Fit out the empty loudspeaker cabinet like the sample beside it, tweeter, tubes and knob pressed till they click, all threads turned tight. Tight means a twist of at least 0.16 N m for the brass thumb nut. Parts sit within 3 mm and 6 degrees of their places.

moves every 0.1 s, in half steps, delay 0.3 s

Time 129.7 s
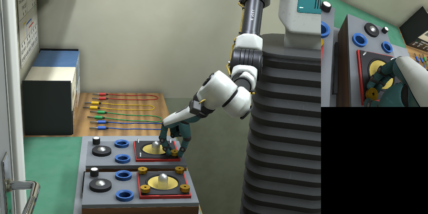C519 R513640558500600500412500547016t515530624i523560625m506562625r491541557l479541552e569593621

R501496502500386500500t500498500i500503500
R502496499500386500500i500502500m500502500l501500501
R500496497497388500500i500502500r500500502
R502496499497388500500l500500503
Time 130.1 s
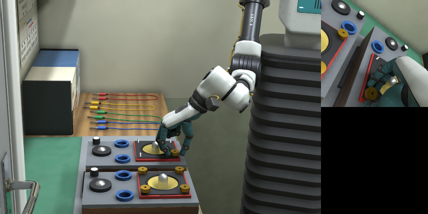C519 R513640559500600501402501482025t515526624i524565625m506567625r491541558l478540553e570604636

R503496500497386500500l500500503
R504496499499388498500i500501500r500500502l500500503
R504496499499390498500
R504496499499394498500r499500502l500500502
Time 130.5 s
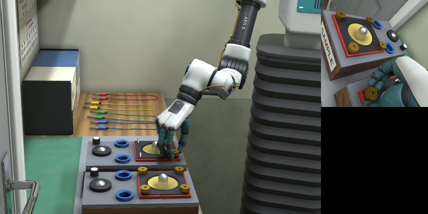C519 R513640558500600501447500415027t515526624i524567625m506568625r491541560l479540555e559607650

R503496500499396498500r499500502
R502496499499396498500t499505500i500496500m500495500r500499504l500500503
R502496499500396497500r500499504
R503496500500412497500
